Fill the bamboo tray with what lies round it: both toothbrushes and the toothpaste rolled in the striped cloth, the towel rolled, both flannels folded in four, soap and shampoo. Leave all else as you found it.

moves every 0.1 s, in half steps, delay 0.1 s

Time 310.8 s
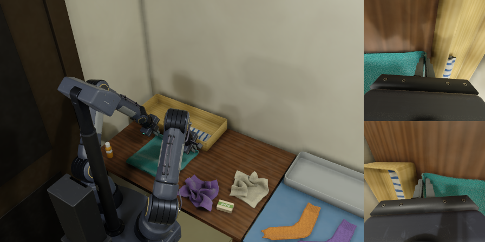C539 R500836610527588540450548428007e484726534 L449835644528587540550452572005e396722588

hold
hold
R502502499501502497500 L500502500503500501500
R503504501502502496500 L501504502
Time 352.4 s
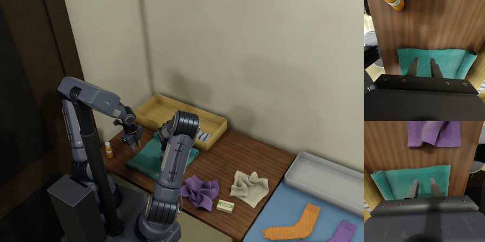C539 R472828572506599508443510418030e492715516 L423828605505600508556490582030e374713574

R457518438 L457516435
R462516446498500501500 L464514445498500501500
R472512459 L473512458
R483506473 L483506473
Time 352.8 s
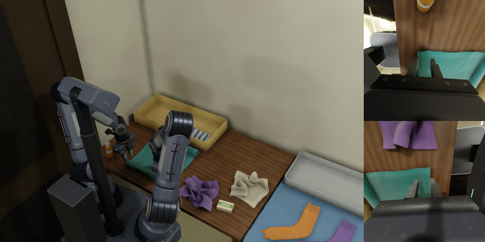C539 R464831560506600507443509418030e487713513 L415831593505600508556491582030e370710568

R491504484 L491504484
hold
hold
L499498498
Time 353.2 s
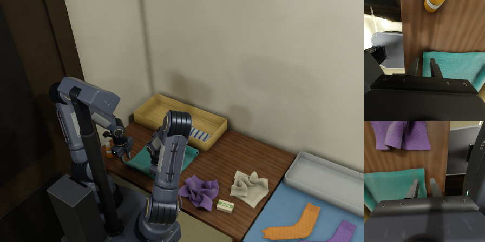C539 R462832557506600507443509418030e486712513 L413832591504600507556491582030e369710567

hold
R503506501 L502506499
R506514501 L506516501
R511524505 L508526502
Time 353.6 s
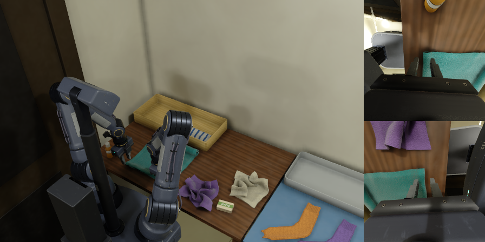C539 R462833557506600507443509418030e486712513 L413833591504600507556491582030e370710567

R513530505 L508532502
R512528504501500502500 L508528502
R508520502 L507520500
R504510499 L504510499
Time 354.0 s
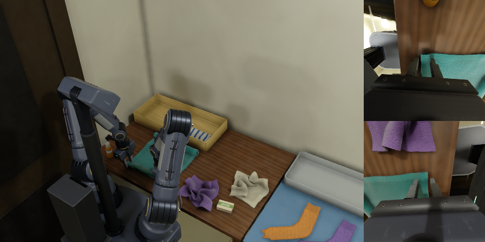C539 R465839559505600507443509418030e486715518 L415839592504600507556492582030e375712574

R502502499500498500500
hold
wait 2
R499500498 L501500497
R499502498
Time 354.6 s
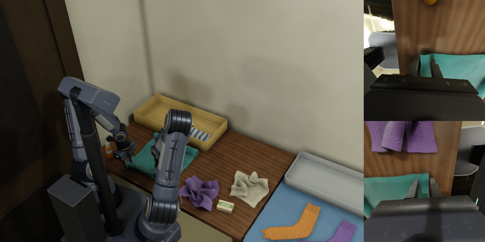C539 R465840559505600507444509418030e486716519 L416840592504600507556491582030e377713576

L499502498
R502502499500500500493 L499502498500500500493
hold
R501500497
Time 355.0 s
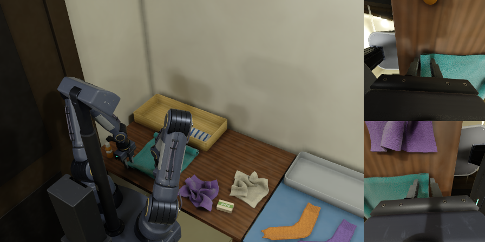C539 R465840559505600507444509418030e486716520 L416840592504600507556491582030e377713576

hold
hold
R499500498 L501500497
R499502498
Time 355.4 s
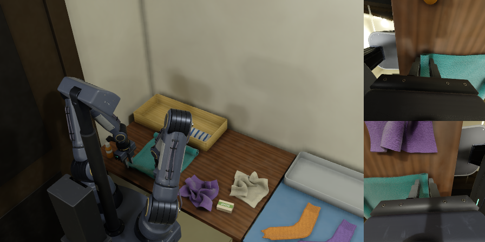C539 R465840559505600507444509418023e486716520 L416840592504600507556491582023e377713576

L501502497
R502502499 L500502500
R502502499
L500500500
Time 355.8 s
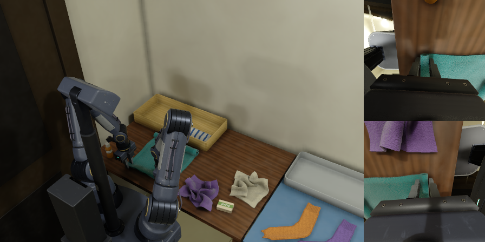C539 R465841559505600507444509418023e486716520 L416841592504600507556492582023e378714577

R499502498 L501502497
hold
L501502497
hold
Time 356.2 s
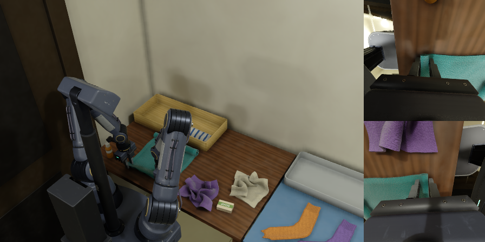C539 R465841559505600507444509418023e486716521 L416841592504600507556491582023e378714577

R501502497
hold
hold
L499502498
hold
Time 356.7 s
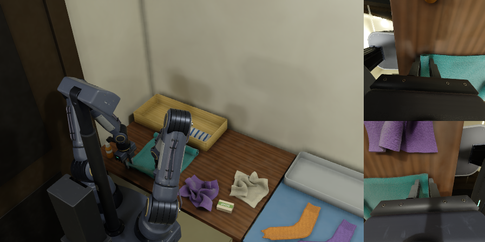C539 R465841559505600507444509418023e486716521 L416842592504600507556491582023e378714577

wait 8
R501502497
hold
hold
hold
L500502500
hold
hold
L501500497
hold
hold
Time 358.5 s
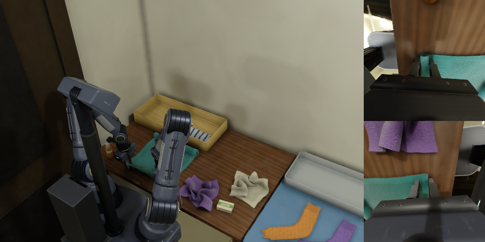C539 R465842559505600507444509418023e486716521 L416842592505600507556491582023e378714577

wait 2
R502502499500500500490 L499502498500500500493
R502502499500500500490
R501502497500500500490
L499500498
L499500498500500500497
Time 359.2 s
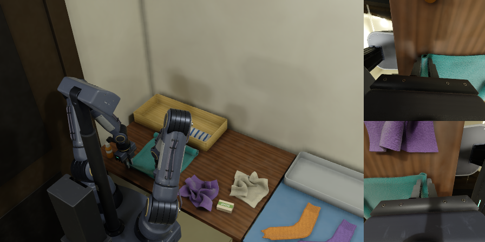C539 R465841559505600508444509418015e486716521 L416842592505600508556491582017e378714577

R501502497 L499502498
R501502497500500500493 L499502498500500500493
R501502497500500500493 L499502498498500501493
L497502499498500501495
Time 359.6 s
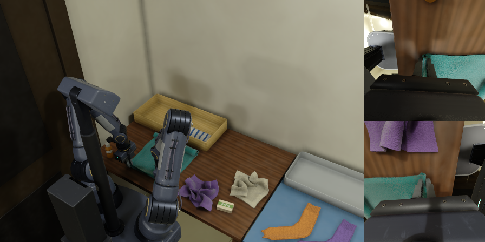C539 R465841559505600508444509418009e486716521 L416842592505600508556491582010e378714577

L497502499500500500495
R499502496
L496502498
hold
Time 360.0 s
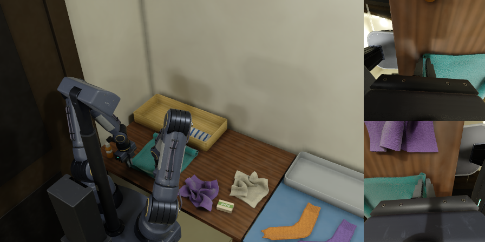C539 R465841559505600508444509418009e486716520 L416841592506600507556491582007e378714577

hold
L496502498
hold
R501502497
L496502498
hold
R499502496
L496502498
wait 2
L496502498
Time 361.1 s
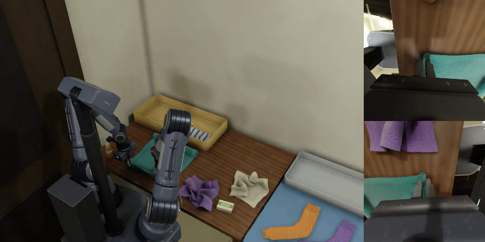C539 R465841559505600508444509418009e486716520 L416841592506600507556491582006e377713576

hold
R501500497
R501502497
L497500499
hold
L496502498
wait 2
R501500497
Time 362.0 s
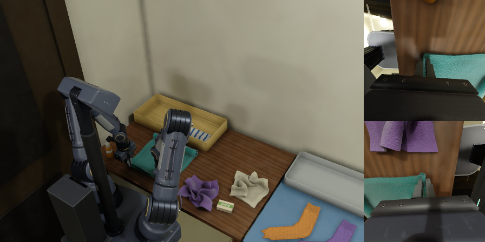C539 R465841559505600508444509418008e486716520 L416841592506600507556491582006e377713576

hold
R501502497
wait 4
L496500498
hold
L498502497
hold
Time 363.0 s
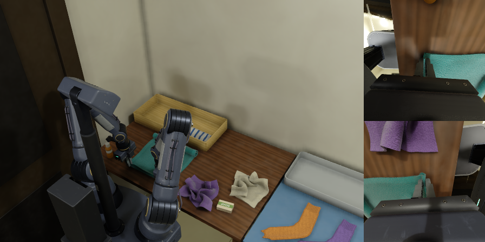C539 R465841559505600508444509418008e486716520 L416840592506600507556491582005e377713576

hold
hold
hold
L497502499
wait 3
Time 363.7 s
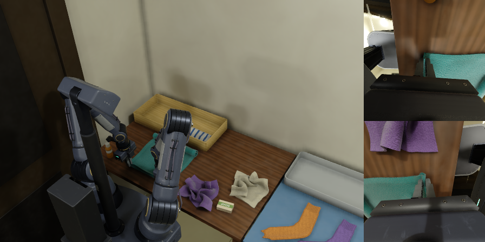C539 R465841559505600508444509418008e486716520 L416840592506600507556491582005e377713576

hold
hold
hold
L496500498
hold
L496502498
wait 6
R499488496497500499500 L499490498499500503500
R499474496 L497474499
